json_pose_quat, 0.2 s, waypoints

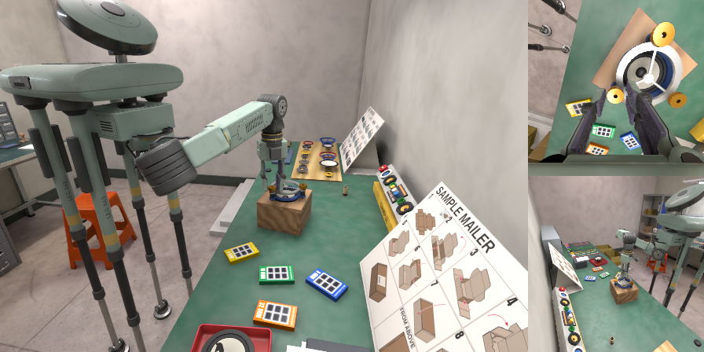R 566 157 160, 0 0 -100, 73 68 0, 33. Base. Camera 947 -542 533, -47 79 -40, 87 50 -2
{"arm": {"position": [0.566, 0.157, 0.160], "rotation": [0.001, 0.399, 0.917, 0.000], "gripper": 0.033}, "base": [0.000, 0.000, 0.000]}

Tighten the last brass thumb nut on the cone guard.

{"arm": {"rotation": [0.001, -0.033, 0.999, 0.000]}}
